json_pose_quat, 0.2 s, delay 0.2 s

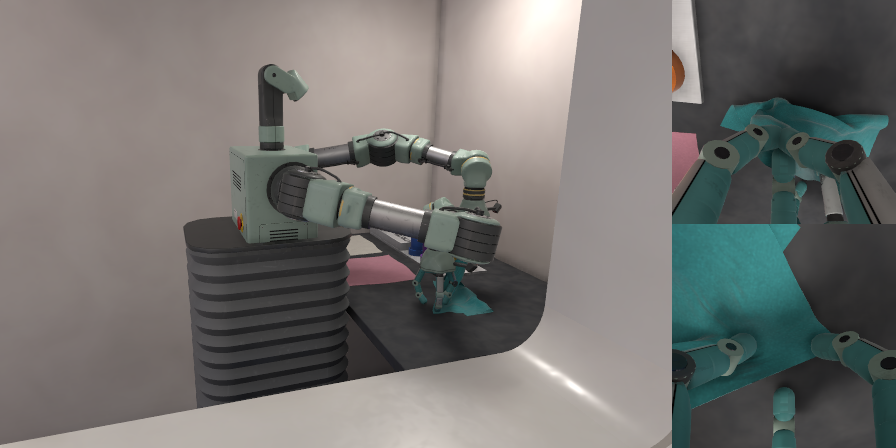R 420 -180 896, 0 0 -100, -99 -12 0, 47, tips 0 -32 147, 27 16 147, -27 16 146. L 571 -107 1004, 0 0 -100, 57 -82 1, 0, tips 0 2 146, 6 -5 148, -9 -6 143. Base. Camera -226 -1183 1396, 33 91 -24, 94 -34 1
{"right": {"position": [0.420, -0.180, 0.896], "rotation": [0.002, 0.750, -0.662, 0.002], "gripper": 0.047, "thumb": [0.000, -0.032, 0.147], "index": [0.027, 0.016, 0.147], "middle": [-0.027, 0.016, 0.146]}, "left": {"position": [0.571, -0.107, 1.004], "rotation": [0.003, 0.954, 0.299, 0.001], "gripper": 0.000, "thumb": [0.000, 0.002, 0.146], "index": [0.006, -0.005, 0.148], "middle": [-0.009, -0.006, 0.143]}, "base": [0.000, 0.000, 0.000]}

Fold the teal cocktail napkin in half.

{"right": {"position": [0.420, -0.181, 0.892], "rotation": [0.001, 0.750, -0.661, 0.000], "gripper": 0.034, "thumb": [0.000, -0.022, 0.146], "index": [0.025, 0.014, 0.146], "middle": [-0.021, 0.013, 0.146]}, "left": {"position": [0.565, -0.109, 1.005], "gripper": 0.020, "thumb": [0.000, -0.019, 0.132], "index": [-0.024, 0.014, 0.123], "middle": [0.007, 0.004, 0.131]}}
